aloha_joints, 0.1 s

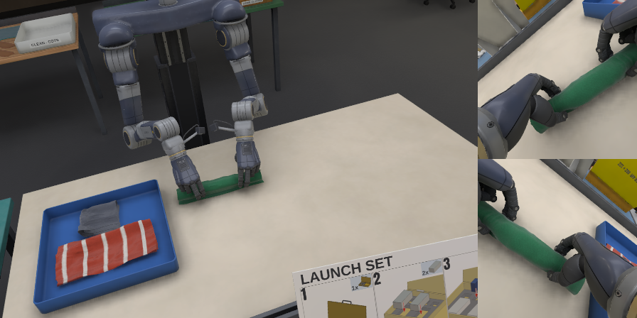R joints 12 15 -31 102 4 -78 21, 493 -83 22, -3 13 -99, 100 6 -2, 31, tips 15 20 125, 24 67 126, 6 65 125, -10 41 57, -22 40 52. L joints 19 20 -41 99 10 -77 20, 501 72 23, -4 -13 -99, -99 15 2, 30, tips 16 -20 125, 24 -67 126, 6 -65 126, -10 -41 57, -22 -41 52. Torso joints 538. Base. Camera 1525 -187 916, -77 19 -60, 31 94 -10
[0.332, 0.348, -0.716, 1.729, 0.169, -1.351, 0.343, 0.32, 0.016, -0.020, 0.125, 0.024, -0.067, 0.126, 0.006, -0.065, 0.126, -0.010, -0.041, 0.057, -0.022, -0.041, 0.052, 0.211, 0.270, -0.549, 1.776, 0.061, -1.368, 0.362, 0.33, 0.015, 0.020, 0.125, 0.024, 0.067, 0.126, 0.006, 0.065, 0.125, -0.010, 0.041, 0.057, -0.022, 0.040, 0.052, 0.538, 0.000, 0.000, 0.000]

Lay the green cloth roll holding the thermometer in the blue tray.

[0.302, 0.437, -0.690, 1.762, 0.213, -1.454, 0.373, 0.16, 0.016, -0.044, 0.119, 0.022, -0.052, 0.123, 0.006, -0.054, 0.122, -0.010, -0.043, 0.056, -0.022, -0.042, 0.051, 0.190, 0.363, -0.533, 1.807, 0.099, -1.479, 0.385, 0.17, 0.016, 0.042, 0.119, 0.023, 0.055, 0.123, 0.006, 0.056, 0.122, -0.010, 0.042, 0.056, -0.022, 0.041, 0.051, 0.538, 0.000, 0.000, 0.000]
